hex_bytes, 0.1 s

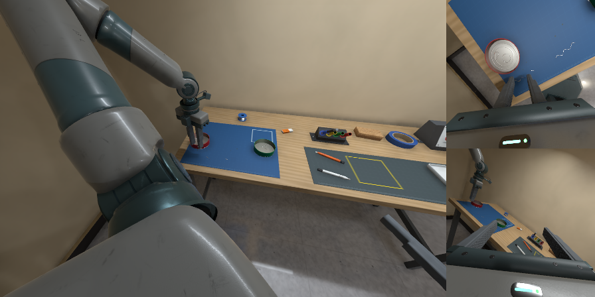R 376 270 118, -22 7 97, 90 -38 23, 128. L -119 450 496, 0 100 0, 83 0 -55, 35. Camera 514, 0 70 72, 100 0 0

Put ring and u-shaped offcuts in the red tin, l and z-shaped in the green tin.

8027FE7FC8008008000008A48C57E57F185A81CB9C
